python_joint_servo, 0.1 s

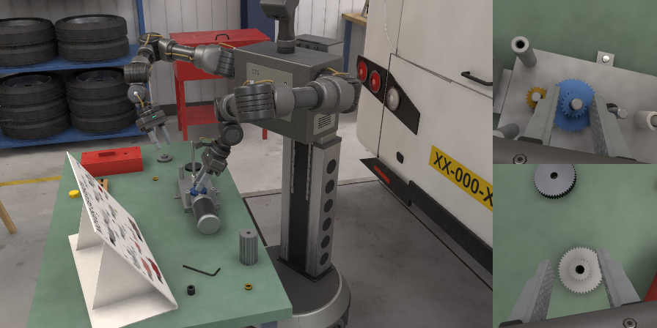R joints 111 75 -121 126 -57 23 -137, 366 -335 908, -9 53 -85, 98 17 0, 45. L joints 101 3 -109 126 -69 -34 1, 459 -6 895, 46 -27 -85, -50 -87 0, 31. Torso joints 690. Base. Camera 1262 1070 1633, -62 -65 -45, -72 69 -1
right.servo_j([1.939, 1.310, -2.109, 2.194, -0.994, 0.396, -2.391])
right.gripper.move(0.045)
left.servo_j([1.758, 0.045, -1.907, 2.191, -1.210, -0.600, 0.020])
left.gripper.move(0.031)
torso.move(0.690)
base.move(0.000, 0.000, 0.000)

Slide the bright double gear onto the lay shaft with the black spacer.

right.servo_j([1.920, 1.309, -2.114, 2.186, -0.982, 0.385, -2.405])
left.servo_j([1.778, 0.044, -1.894, 2.203, -1.219, -0.581, 0.036])
